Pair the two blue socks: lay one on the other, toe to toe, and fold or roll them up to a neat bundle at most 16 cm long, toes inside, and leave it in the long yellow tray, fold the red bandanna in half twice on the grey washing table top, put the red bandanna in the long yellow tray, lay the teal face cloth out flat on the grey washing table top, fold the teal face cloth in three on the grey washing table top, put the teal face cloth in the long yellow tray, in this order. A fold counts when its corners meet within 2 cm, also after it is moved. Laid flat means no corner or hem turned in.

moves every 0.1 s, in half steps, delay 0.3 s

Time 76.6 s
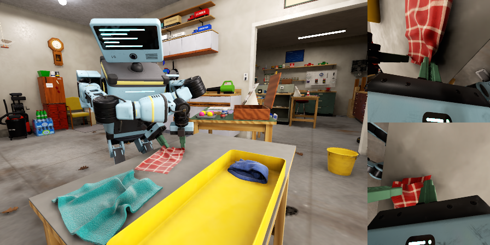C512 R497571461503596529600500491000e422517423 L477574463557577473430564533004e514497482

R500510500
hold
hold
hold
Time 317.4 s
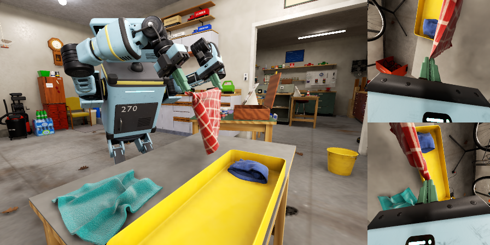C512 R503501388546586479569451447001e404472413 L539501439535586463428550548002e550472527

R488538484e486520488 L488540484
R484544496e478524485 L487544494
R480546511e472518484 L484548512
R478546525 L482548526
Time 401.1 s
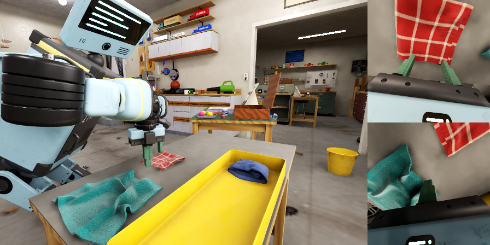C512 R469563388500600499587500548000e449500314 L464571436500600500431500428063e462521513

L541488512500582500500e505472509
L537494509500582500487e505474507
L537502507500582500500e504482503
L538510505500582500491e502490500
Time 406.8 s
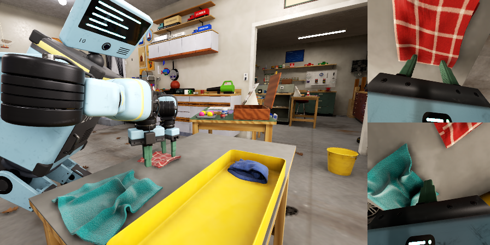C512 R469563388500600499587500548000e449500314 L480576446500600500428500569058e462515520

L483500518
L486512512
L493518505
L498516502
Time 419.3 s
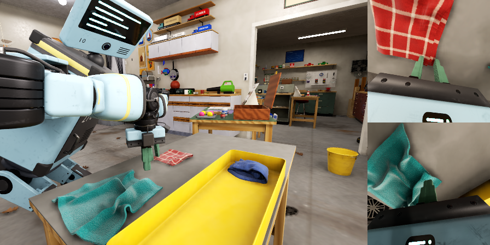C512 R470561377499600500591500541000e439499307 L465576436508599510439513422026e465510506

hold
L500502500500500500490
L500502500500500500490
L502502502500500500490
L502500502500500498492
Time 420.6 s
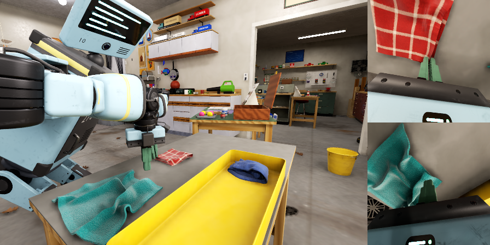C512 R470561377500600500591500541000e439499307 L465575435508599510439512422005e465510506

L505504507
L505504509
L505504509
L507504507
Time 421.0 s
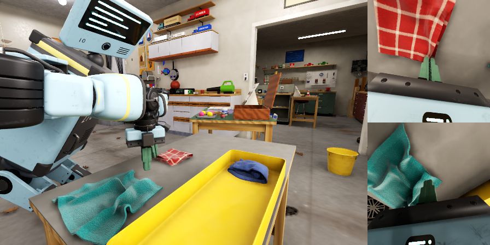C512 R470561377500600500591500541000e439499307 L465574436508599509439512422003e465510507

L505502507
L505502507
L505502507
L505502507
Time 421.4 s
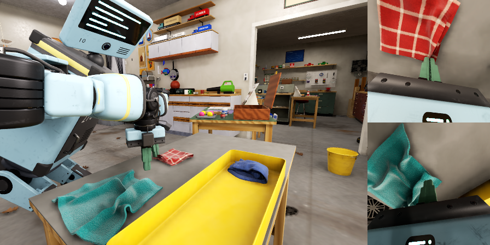C512 R470561377500600500591500541000e439499307 L466574438508599509439512422002e465510509

hold
hold
hold
hold
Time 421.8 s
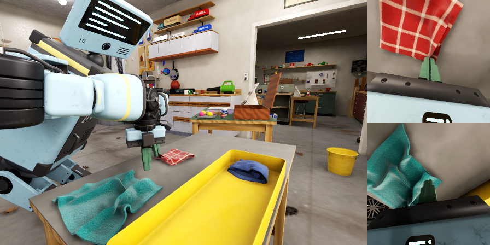C512 R470561377500600500591500541000e439499307 L467574439508599509439512422002e464509510

R504500513502492500510 L500500500498502500500
R510500528504484503500 L500498500496504497500
R517500549505476505500 L502494502495506495500
R523500566509468505509 L502488502491508495500
R528500577511464506500 L502484500489510494500
R529500579509466505506e563502555 L502484500489512494500
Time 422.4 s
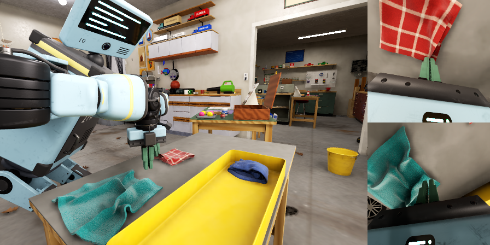C512 R471561380499600502589500546010e441499308 L467574439509599508438512423002e464509511

R529504579507478505500e560502559 L504486503490512499500
R529506581504490503505e559506567 L502486502492510503500
R527508579502500500500e553508568 L504486503491510505500
R526512572502506500500 L504488501493510505500
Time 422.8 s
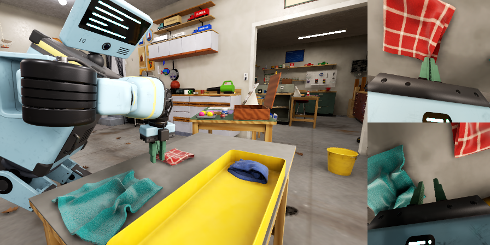C512 R477561395493599507575500567025e454501319 L468571439513599500433509427002e464508516

R522514562500508500500 L502492502495508505500
R515514549500506500500 L500494500497506504500
R510512532500504498500
R504510517500502498503
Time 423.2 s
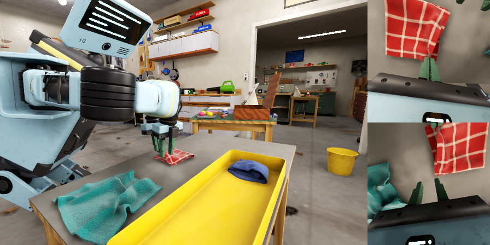C512 R483563412491599509573500569030e466502333 L468568440510599493427503432002e463508520

hold
R502502502
hold
hold
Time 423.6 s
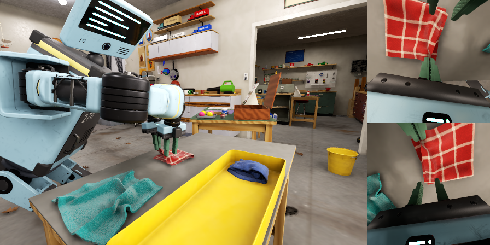C512 R485565420492599509575500566033e470504341 L468567440509599491425501434002e463508521

hold
R496504499497502504500
R492512501497504506500
R490520501495506505500
R488524498493508507500
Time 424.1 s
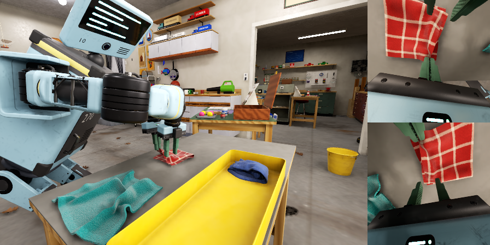C512 R485565420492599509575500566033e470504341 L468567440509599491425501434002e463508521

R492526499
R496524499
R498518500
R500510500500500500492
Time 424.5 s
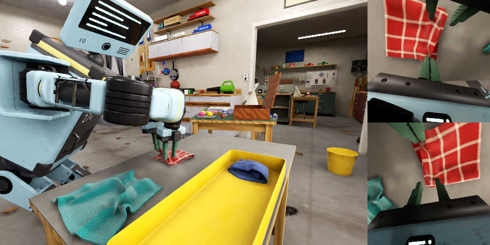C512 R483569420488599506578506563033e471506343 L468567440509599491425501434002e463508521

R502504502
R504502503500500500488
R503500505
R505500505500500500494
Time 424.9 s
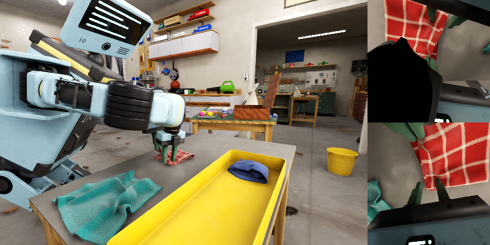C512 R483573420487599505578507562031e470508343 L468567440509599491425501434002e463508521

R505500505
R506500503500500500495
R506500503
R505500505500500500495e503492505
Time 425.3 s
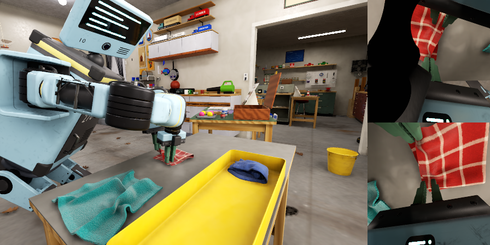C512 R483573421487599505578507562013e471509344 L468567440509599491425501434002e463508521

R505500505
R505500505
R504500503
R502500502
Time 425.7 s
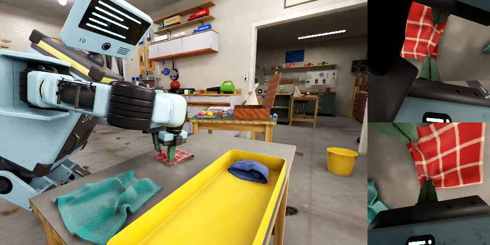C512 R485573422487599505578507562000e471508345 L468567440509599491425501434002e463508521

hold
hold
hold
R498496500500500500507
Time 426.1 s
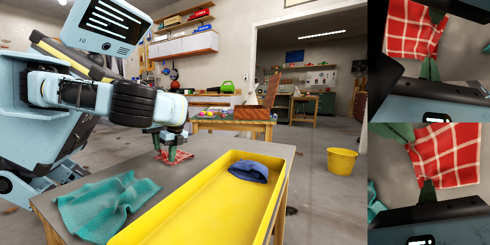C512 R485573423487599505578507562000e472508346 L468567440509599491425501434002e463508521

R494490499502500498513
R490484499
R488482498502500498510
R486486498502500498500
R489490494500500498508
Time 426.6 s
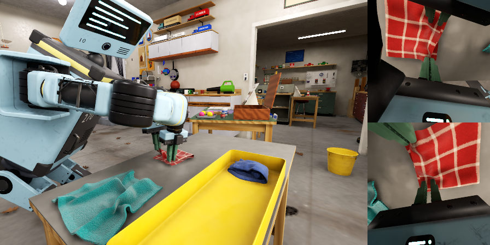C512 R485572422487599506578506562013e472507346 L468567440509599491425501434002e463508521

R491494495
R493500495500500500503
R495508495
R496512497
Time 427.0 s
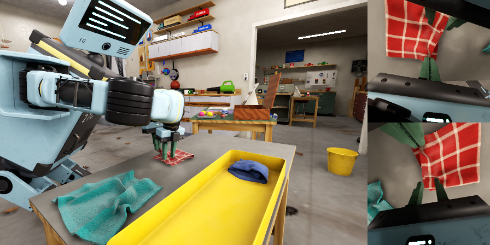C512 R482569422489599507578505562031e471506343 L468567440509599491425501434002e463508521

R498512500
R500510500
R500508500
R500504500
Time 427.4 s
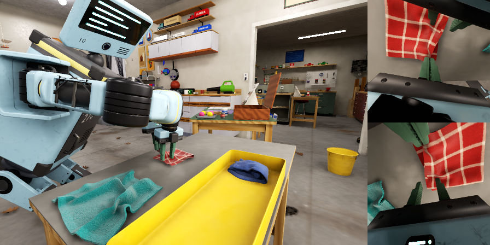C512 R481570421489599507578504562034e470507342 L468567440509599491425501434002e463508521

hold
hold
R500506500
R502512500
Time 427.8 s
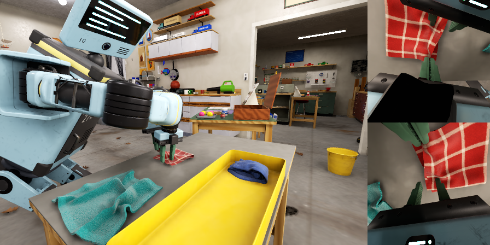C512 R481572421489599507578504562034e470508343 L468567440509599491425501434002e463508521

R500514500
R500510500
hold
R500504500500500500493
R502504502
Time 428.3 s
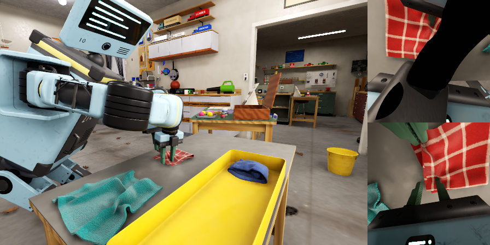C512 R481574421489599507578505562034e470509343 L468567440509599491425501434002e463508521

R502502502500500500486
R504502503
R506502503500500502492
R505502505
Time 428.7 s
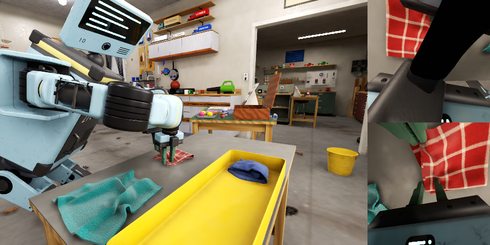C512 R481574421489599507578504562021e470509343 L468567440509599491425501434002e463508521

R505502505500502500495
R507502505
R507502505500500500495
R505502505
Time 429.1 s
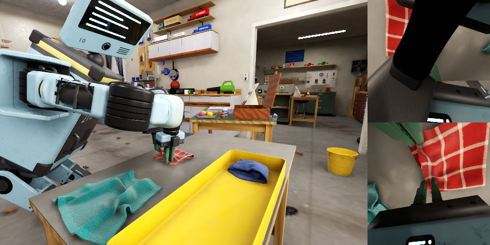C512 R482574422488599507578505562008e471509344 L468567440509599491425501434002e463508521

R506502503
R506502503
R504502503
hold
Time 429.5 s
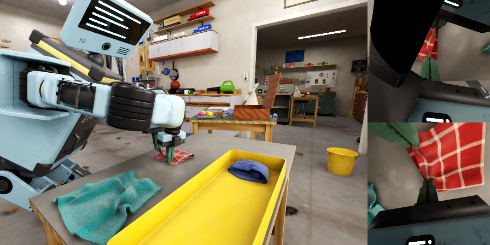C512 R483574423489599507578505562002e471509345 L468567440509599491425501434002e463508521

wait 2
R504494503500498498500 L502496502
R506486503 L504494503
R509472505503496496500 L507490507
R515462510505492497500e504476501 L510486512
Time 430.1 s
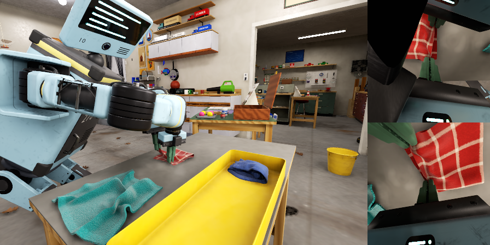C512 R484574423489599507578505562002e471509346 L468567440509599491425501434002e463508521

R522456517505492497500 L516478518
R529456526502494498500 L523472523500498502500
R536458533500494498500 L530466530500496502500
R539460538500494498500 L533464535500494500500
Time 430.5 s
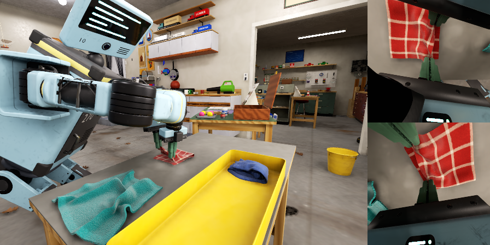C512 R486569425491599509576502565002e472506346 L470565441509599491425501434002e463506523

R539464538500496500500 L535464537
R541466538500496500500 L537468538500496500500
R541472540 L541472540e489478533
R541478542 L542476544
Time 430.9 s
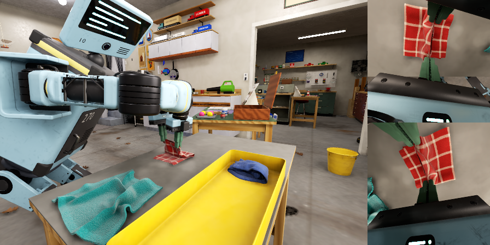C512 R493560431491599509573500568002e475502353 L476558448508599491427500432002e462503529

R543482542500500498500 L544482545500500498500
R543490540503500496500 L546488545502500498500
R543500540e505494549 L546498547503500496500
R543510542505500495500 L548510547505498495500
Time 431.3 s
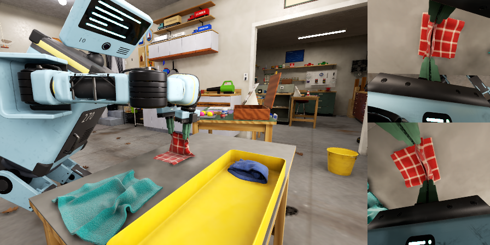C512 R502553440491599509572501570002e478499364 L484552456508599491428500430002e459498535

R543516542505500493500 L546518547505498495500
R541520540505500493500 L546522545505500495500
R539524538507502493500 L543528542507500493500e495506509
R535528535507502493500 L539532538507500493500e495502509
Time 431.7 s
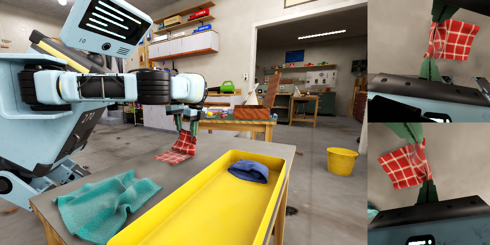C512 R511553449493599511572498570002e479498375 L494551467511599493429503430002e457498541

R532534531505500493500 L536534533505500495500
R528536530505500495500 L534536533505498495500
R528530528507500495500 L530536530505498493500
R527526526505500493500 L528530528505500493500
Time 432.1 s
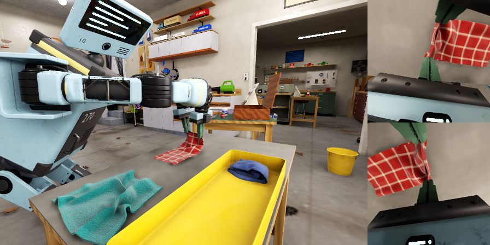C512 R520558458497599515572491569002e479502385 L503557476515599498429509430002e456499543

R523518523505502495500 L525520524505500495500
R519514521505502497500 L521514521
R514510514503500496500 L516510514502500498500
R511506510 L509508509502500498500
